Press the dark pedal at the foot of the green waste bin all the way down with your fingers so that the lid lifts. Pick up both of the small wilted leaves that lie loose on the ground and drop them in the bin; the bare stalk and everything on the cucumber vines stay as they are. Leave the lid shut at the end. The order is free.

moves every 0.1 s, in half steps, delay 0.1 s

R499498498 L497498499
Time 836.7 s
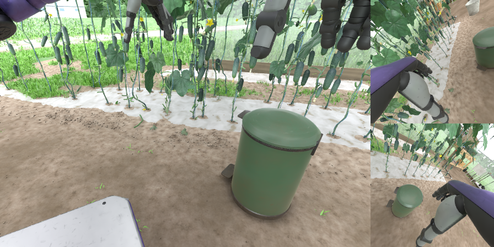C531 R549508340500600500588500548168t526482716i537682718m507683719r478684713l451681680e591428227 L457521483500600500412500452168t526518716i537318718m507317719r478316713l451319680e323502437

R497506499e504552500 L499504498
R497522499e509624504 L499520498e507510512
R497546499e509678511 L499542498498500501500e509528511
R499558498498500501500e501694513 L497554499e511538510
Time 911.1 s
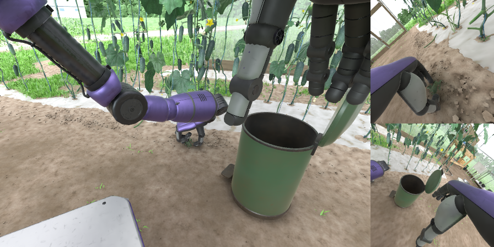C531 R537526320500600500588500548168t526481716i537682718m507683719r478684713l451681680e597467228 L504667482498600501593503463032t527459703i527378707m511424630r482430615l463431604e446562395

L490522506498510497500i497481503
L489522505
hold
hold
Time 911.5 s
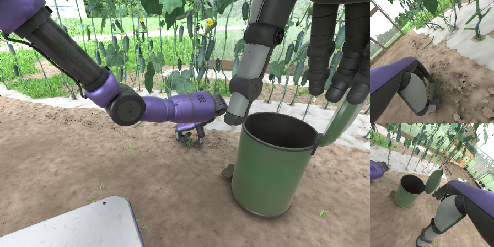C531 R537526320500600500588500548168t526481716i537682718m507683719r478684713l451681680e597466228 L504668482498600502592503460033t527459703i527376707m511424630r482430615l463431604e445563394

Lt500499498i500496495
Lt501495493i501503492
Lt502495494i502507493
Li502509496
Li501507499
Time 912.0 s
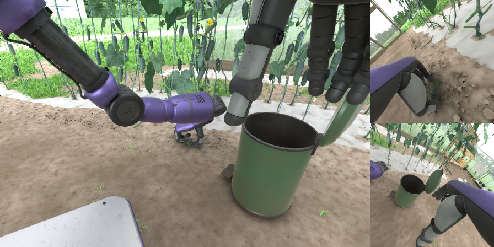C531 R537526320500600500588500548168t526481716i537682718m507683719r478684713l451681680e597467228 L502670483499600501591501460027t528454696i528379698m510424630r482430615l463431604e444563394

Li501506500
Lt500498500
Lt500497500i500505500
Lt501497500i501505500
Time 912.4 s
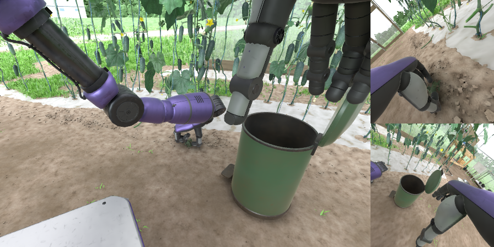C531 R537526320500600500588500548168t526481716i537682718m507683719r478684713l451681680e597466228 L502670483499600501591501460024t528454696i529383698m510424630r482430615l463431604e444563394

Lt501498500i501505500
Lt501494500i501505500
Lt500494500i500505500
Lt500500499i500501500
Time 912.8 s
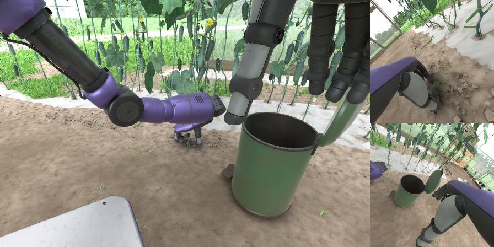C531 R537526320500600500588500548168t526481716i537682718m507683719r478684713l451681680e597466228 L502670483499600501591501459019t529449696i530385698m511424629r482430615l463431604e444563394

Lt500499499i500503499m500500498r500499498l500500498
Lt500498499i500504498m501501494r500500495l501500495
Lr500500495
L501500497t500497499m500500494r500500495l501499496
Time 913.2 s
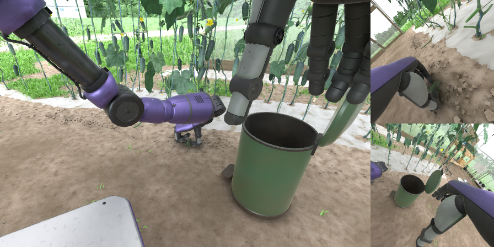C531 R537526320500600500588500548168t526481716i537682718m507683719r478684713l451681680e597466228 L502670483499600501591501459018t529450696i529386697m511425625r482430612l463431601e444563394

L501494497m500500494r500499495l501499496
L499488498m500500495r500499495l501499496
L499482498m500500495r500499495l501499496
L497478499i500503499m500499496r500499496l500499496
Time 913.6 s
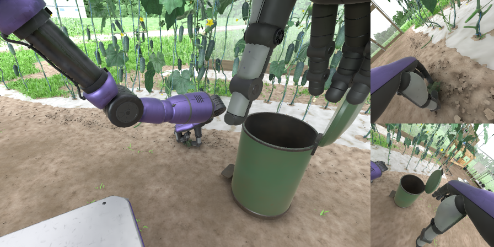C531 R537526320500600500588500548168t526481716i537682718m507683719r478684713l451681680e597466228 L502669483499600501591501459017t529449695i529387697m511425618r483429605l463430595e443564394

L500470500
L500464500m500498497r499498498l500499498
L500454500
L498450501r499497498
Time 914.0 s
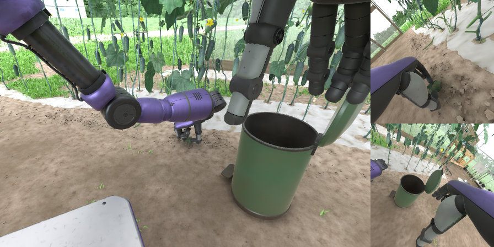C531 R537526320500600500588500548168t526481716i537682718m507683719r478684713l451681680e597466228 L503662483500600501591501459018t529449695i529387697m511423613r483428602l462428592e441565393

L498468501
L500490500
hold
hold
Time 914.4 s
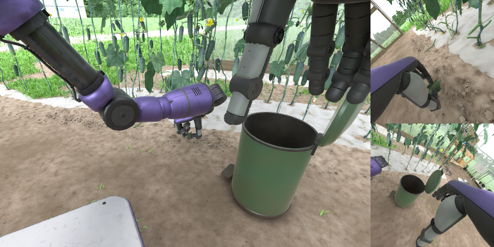C531 R537526320500600500588500548168t526481716i537682718m507683719r478684713l451681680e597466228 L502656483500600500591501459018t529449695i529387697m511422613r482426601l462428591e440565393

hold
hold
L503486493500510500500e492504503
L509472485503522501500e475514494
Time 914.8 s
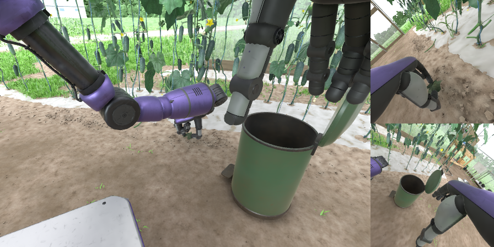C531 R537526320500600500588500548168t526481716i537682718m507683719r478684713l451681680e597467228 L503656483499600500591501458018t529449695i529387697m511422613r482426600l462428591e439566393

L513460480504528500500
L517456478503532498500
L517454478503536501500
L516454476503536501500
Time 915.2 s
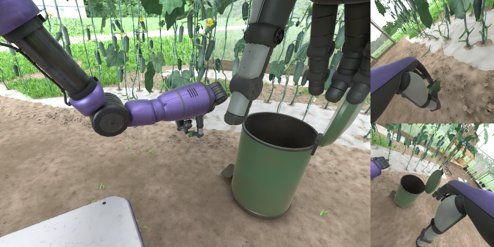C531 R537526320500600500588500548168t526481716i537682718m507683719r478684713l451681680e597467228 L506647478500600503579502438018t529449695i529387697m511422613r482426600l462428591e428572389

L517452475503536498500
L517452475503536498500
L517452475504536500500
L518452477502536499500e456504513
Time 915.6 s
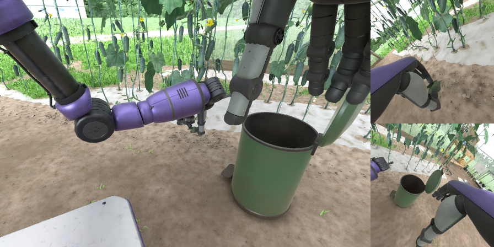C531 R537526320500600500588500548168t526481716i537682718m507683719r478684713l451681680e597467228 L510636473501600507558505418018t529449695i529387697m511422613r482426600l462428591e417575388

L518452477502536499500
L517450478502536499500
L516452476502538499500
L517450478503538498500
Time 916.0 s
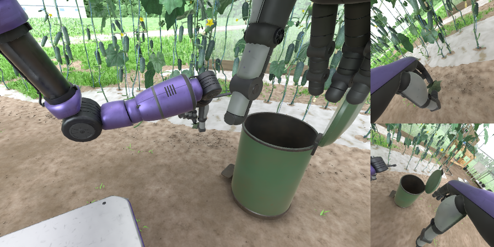C531 R537526320500600500588500548168t526481716i537682718m507683719r478684713l451681680e597466227 L514626467503600509532508406018t529449695i529387697m511422613r482426600l462428591e406576392

L518450477502536496500
L517450475501536497500e463494528
L516450476502536499500e463490535
L517450478502538499500
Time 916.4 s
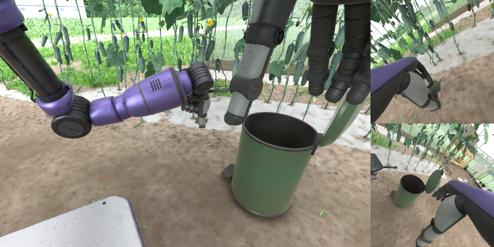C531 R537526320500600500588500548168t526481716i537682718m507683719r478684713l451681680e597467227 L518615462506599511504510401018t529449695i529387697m511422613r482426600l462428591e396574398

L519450478501538497500
L517450478501536497500
L516450476503536498500
L516448476502538496500e467478542
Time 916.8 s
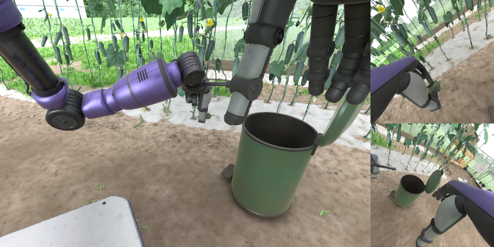C531 R537526320500600500588500548168t526481716i537682718m507683719r478684713l451681680e597467228 L523605456509599511476513404018t529449695i529387697m511422613r482426600l462428591e389571405

L517448478501538497500e471476547
L518448479501538497500e477474545
L517450478501538497500e478474544
L517448478502536496500e479472546
